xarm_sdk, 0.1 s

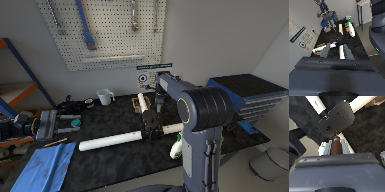R 498 -221 281, 1 0 -100, 87 -50 1, 27. L 403 210 374, 14 -94 -30, -88 3 -48, 42. Base. Camera 55 -18 744, 78 -18 -60, -23 -97 0
right.set_servo_cartesian([498.0, -220.8, 280.7, 179.4, -0.2, 60.0])
right.set_gripper_position(211)
left.set_servo_cartesian([403.4, 210.3, 374.1, -121.7, -55.4, -144.8])
left.set_gripper_position(326)
base.move(0.0, 0.0, 0.0)

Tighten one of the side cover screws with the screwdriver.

right.set_servo_cartesian([496.9, -220.5, 271.3, 179.8, 0.1, 28.5])
right.set_gripper_position(0)
left.set_servo_cartesian([403.8, 209.8, 374.1, -121.8, -55.4, -144.7])
